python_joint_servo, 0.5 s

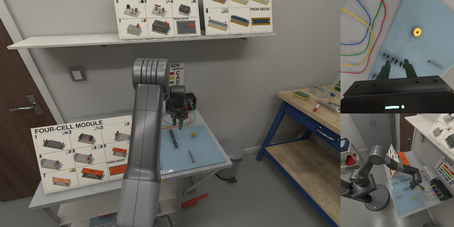R joints 28 54 63 0 63 37, 575 -344 96, 0 0 -100, -91 -42 0, 38. Torso joints 523. Base. Camera -86 -34 711, 75 -30 -58, -37 -93 0
arm.servo_j([0.484, 0.937, 1.103, 0.002, 1.104, 0.651])
arm.gripper.move(0.038)
torso.move(0.523)
base.move(0.000, 0.000, 0.000)

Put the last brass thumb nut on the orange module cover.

arm.servo_j([0.632, 1.040, 0.993, -0.004, 1.106, 0.118])
